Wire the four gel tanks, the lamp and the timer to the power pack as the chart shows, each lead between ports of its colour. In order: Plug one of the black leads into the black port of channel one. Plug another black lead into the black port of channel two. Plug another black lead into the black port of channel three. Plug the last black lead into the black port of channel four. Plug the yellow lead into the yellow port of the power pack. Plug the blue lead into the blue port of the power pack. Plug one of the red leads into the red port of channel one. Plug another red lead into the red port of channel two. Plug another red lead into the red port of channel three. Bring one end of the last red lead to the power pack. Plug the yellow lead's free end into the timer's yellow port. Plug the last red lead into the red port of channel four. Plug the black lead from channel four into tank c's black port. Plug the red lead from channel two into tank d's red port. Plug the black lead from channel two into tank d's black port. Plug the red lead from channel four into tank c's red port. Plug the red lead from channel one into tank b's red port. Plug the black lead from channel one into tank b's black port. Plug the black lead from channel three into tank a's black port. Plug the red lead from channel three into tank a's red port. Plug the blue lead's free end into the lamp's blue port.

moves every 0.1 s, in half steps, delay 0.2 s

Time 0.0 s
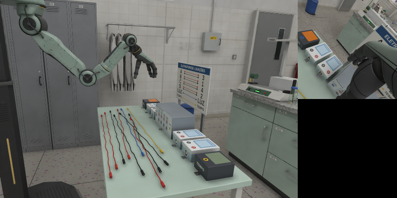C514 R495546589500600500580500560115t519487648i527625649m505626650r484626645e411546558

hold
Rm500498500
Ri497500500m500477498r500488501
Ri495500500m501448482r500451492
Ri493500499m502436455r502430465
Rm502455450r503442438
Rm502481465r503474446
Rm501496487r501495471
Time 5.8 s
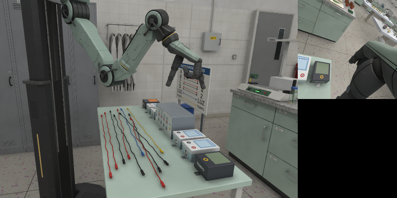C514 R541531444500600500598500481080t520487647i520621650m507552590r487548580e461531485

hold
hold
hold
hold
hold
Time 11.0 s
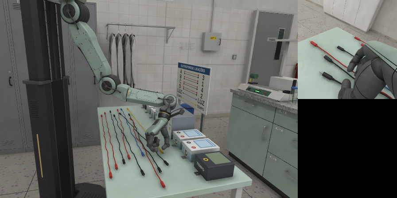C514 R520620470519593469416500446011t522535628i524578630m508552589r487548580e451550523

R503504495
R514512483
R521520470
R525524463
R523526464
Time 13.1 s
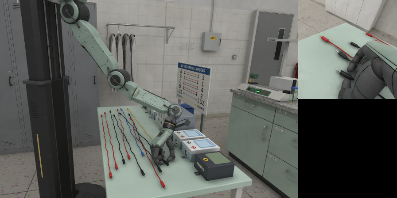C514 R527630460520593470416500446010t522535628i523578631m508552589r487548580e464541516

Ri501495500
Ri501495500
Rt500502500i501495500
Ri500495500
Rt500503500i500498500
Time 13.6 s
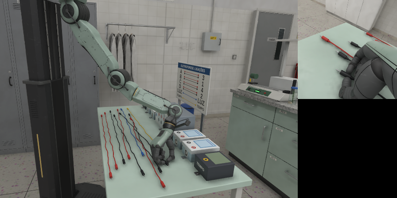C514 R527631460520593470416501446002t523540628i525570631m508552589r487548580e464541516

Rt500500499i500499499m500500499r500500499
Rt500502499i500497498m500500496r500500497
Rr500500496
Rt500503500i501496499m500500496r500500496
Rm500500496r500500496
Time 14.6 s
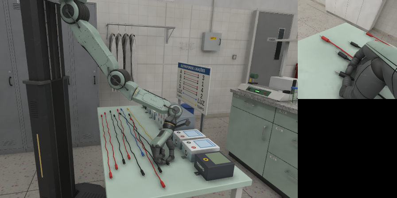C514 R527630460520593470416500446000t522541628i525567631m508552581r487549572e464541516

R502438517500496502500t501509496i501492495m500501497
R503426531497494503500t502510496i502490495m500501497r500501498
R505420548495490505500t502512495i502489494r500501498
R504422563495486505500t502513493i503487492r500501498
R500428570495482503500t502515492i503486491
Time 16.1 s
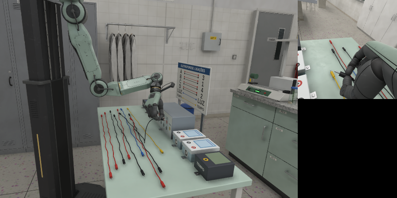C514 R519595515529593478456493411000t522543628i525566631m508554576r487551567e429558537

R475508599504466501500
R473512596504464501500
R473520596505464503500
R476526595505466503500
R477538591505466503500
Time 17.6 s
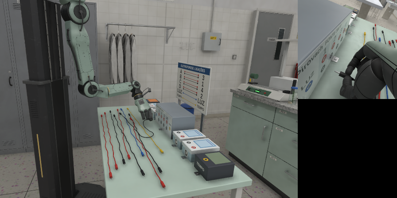C514 R508620573529595507525500403000t522543628i525566631m508554576r487551567e416560540

Rt502506497i498494496
hold
hold
R508504502
R518508504500500502500
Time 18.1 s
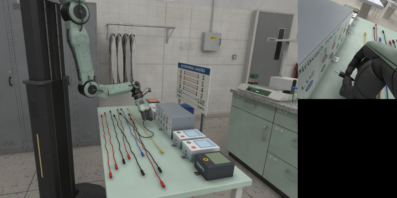C514 R507619573529595508525500403000t523542628i525566631m508554575r487552567e415560540

R521510505
R521508507500500502500
R517504506
R515500506
R512500503
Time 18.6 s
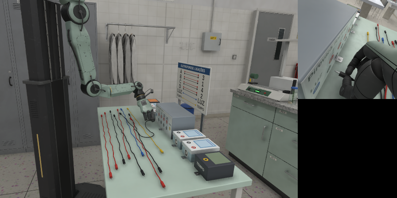C514 R512622574528596507525500403000t523542628i525566631m508554575r487552567e420559543

R510500502
R508500502
R508498502
R508498502
R508498500t501507497i501493496m500500501
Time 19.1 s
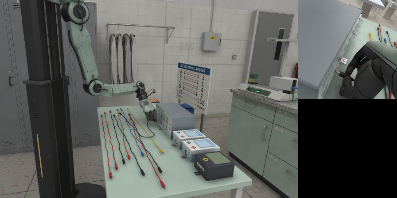C514 R515622575528596507525500403000t523542628i525566631m508554575r487552567e422558545

Rt502509496i502492495
R506500501t503511495i502490494
Rt503512494i502489493
Rt503513493i502487492
Rt504515492i503486491
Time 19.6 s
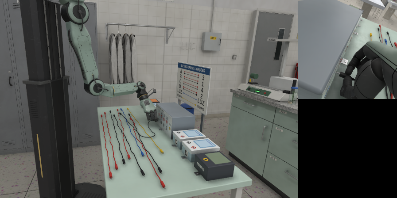C514 R516621575528596507525500403000t522542628i525566631m508554576r487552567e423558545

hold
R505498503
R509498504
R513500505
R515498508
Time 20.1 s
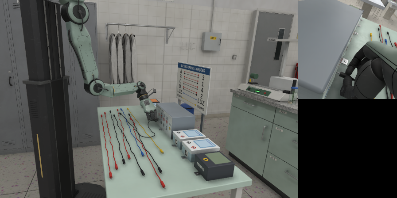C514 R516621576528596507526500403000t522542628i525566631m508554576r487552567e423558545

R517498508
R521498509
R521498509
R517500508
R515498508
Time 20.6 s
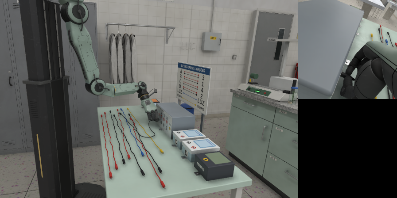C514 R518621576528596507525500403000t521543628i525566631m508554576r487552567e425557547

Rt503514493
R517498508
hold
R513498507
R507500504
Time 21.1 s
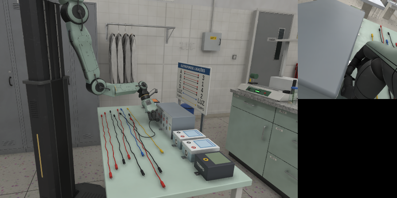C514 R519621576527596507525500403000t520543627i525566631m508554576r487552567e426557547

R505500503
hold
R505500503
hold
hold
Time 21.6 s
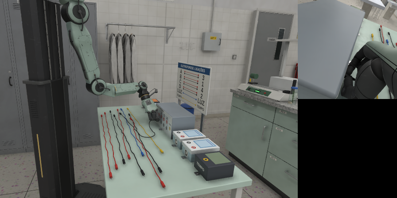C514 R519621576528596507525500403000t520543627i525566631m508554576r487552567e425557547

R502500500t502507497i501492496
R500500500t499500500i500499500
Rt500499500i500501500
R500498502
R494482501t500499500i500501500
R484460498t500499500i500501500
R469438499500496500500t500495500i499505499m500500501r500500501
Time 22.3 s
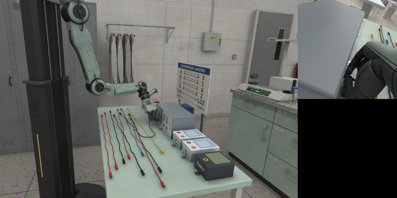C514 R518620576528596507525500403000t520542628i524568631m508554576r487552567e424558546

R455424506500490498500t501494501i499508500m500499506r500498505
R439420523501478496500t502496501i499507500m500500507r500499506
R428422543501466494500m500500507r500499506
R419440557501456494500t501500500m500500507r500499506
R412458562503448497500m500499506r500498505
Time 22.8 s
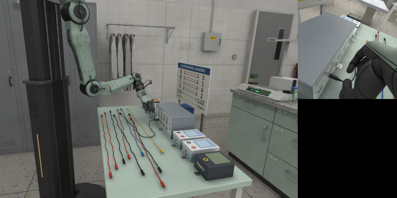C514 R506601580529595512537500407010t521536628i523576631m508554582r487551572e413560539

R408474561503446497500m500500503r500498504
R407486563503446497500m500500502r500499503
R408496561504444499500
R408500561504444499500m500499501
R408504561504444499500
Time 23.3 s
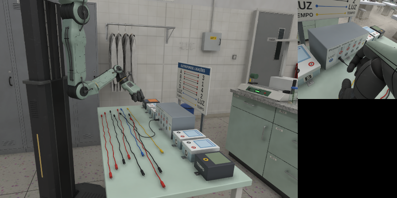C514 R481592598524593526577499436009t522536628i523577631m508553589r487548579e402560524

R406508558504444499500
R404520558504444501500
R405532556502444500500
R410554551502448500500
R415572546501452502500
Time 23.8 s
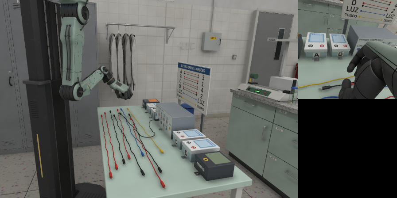C514 R458594613510593536597498477009t522536628i523576631m508552589r487548580e401559513

R425582538499460504500
R438582529499466504500
R452572522499472504500
R464556514499480504500
R478530507500490502500
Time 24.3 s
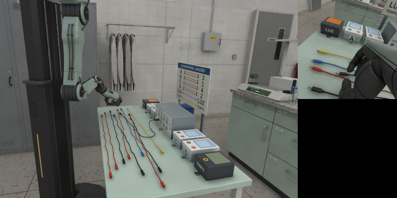C514 R434615625494593536598498521009t522536628i523576631m508552589r487548580e405558509

R491510502
hold
hold
R499510514
R496520528
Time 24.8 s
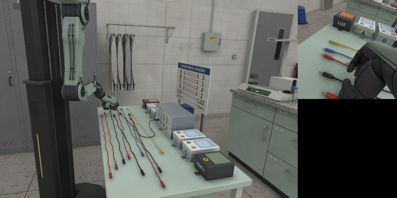C514 R430620627491593535596499527009t522536628i523576631m508552589r487548580e405558509

R491524537500498502500
R490526541
R492524535
R495522523
R497520512
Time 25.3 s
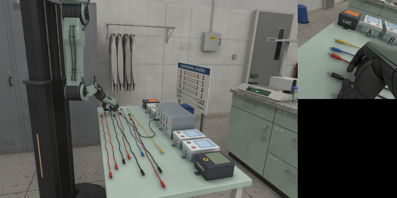C514 R428626635489593534596500528009t522536628i523576631m508552589r487548580e405560519

R499516506
R498512501
hold
hold
hold
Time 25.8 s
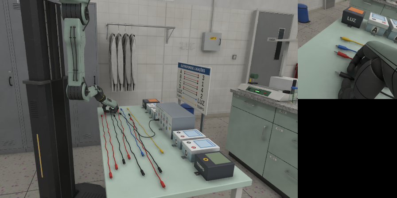C514 R427630638489593535596501528009t523536628i523576631m508552589r487548580e406560522

Rt499503501i500496500
Rt499504501i501495500
Rt499504500i501494499
Ri501494500
Ri501495500
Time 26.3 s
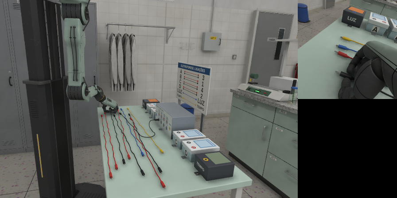C514 R427630638489593534596501528004t524539629i524573631m508552589r487548580e406560522

Rt499502500i500495500
Rt500499500i500499499
R500502498t500501499i500498498m500500498r500500498
Rt500502499m500500496r500500496
Rt500503499i501496499
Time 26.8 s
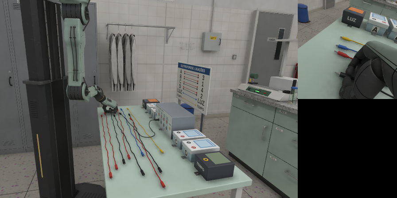C514 R427631638489593534596501528000t523541628i525568631m508552589r487548580e406560522

Rm500500496r500500496
Rm500500496r500500497
Rm500500496r500500497
R500498500t500504499m500500497r500501497
R500484500t500508497i501493496m500501498
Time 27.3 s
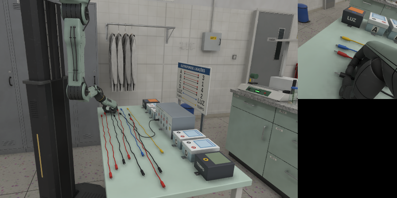C514 R427631638489593534596500528000t523541628i525566630m508552583r487548574e406560522

R502464499t500510496i501491495m500501498r500501498
R510444494502504500500t501507497i501494497m500501497r500501497
R520432486502510500500t501507497i501493497m500500497
R534426477502516500500t501508497m500501497r500501498
R546422470504524501500t502510496i502491496r500501499
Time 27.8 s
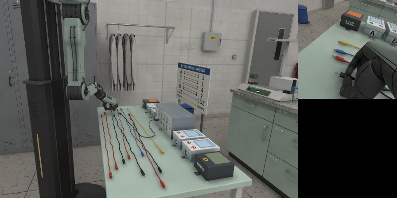C514 R429621637490593535597500526000t522542628i525566630m508554578r487550570e405560519

R554426461504528501500t502512494i502490494r500501499
R559432456503530503500t502513493i503488493
R565444449503534503500t502514493i503487492
R571460443501536502500t502516492i501485491
R574474437501540504500
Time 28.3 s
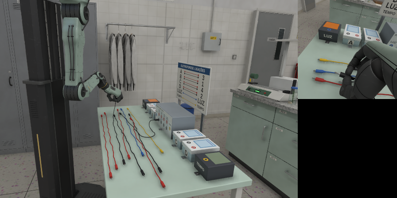C514 R443601627497591540600502502000t523542629i529566631m508554576r487551568e403559514

R575482435501542504500
R575490433499542504500
R576496431497542505500
R576500431499544506500
R574502431499544504500
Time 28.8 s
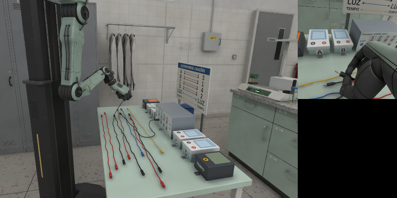C514 R464595609507591540593508465000t523543628i525566631m508554576r487551568e399559514

R572506428497544503500
R572508429497544503500
R572512429499542504500
R570516428499542504500
R568524430499542504500
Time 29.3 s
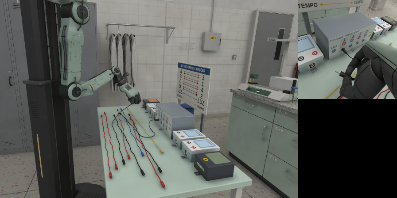C514 R484596589518592535571513431000t523543628i525566631m508554576r487551568e398560522

R563534431499542504500
R559548434497538505500
R553560439496534507500
R545566447499530506500
R539564458499524504500
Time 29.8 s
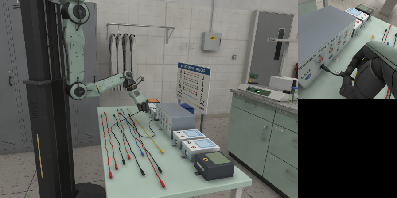C514 R502606570523593528541517410000t523543628i525566631m508554576r487551568e405560530

R537552474499516504500
R535538490500508502500
R523520499498504500500
R508506500
Rt503514493i503487492m500500499
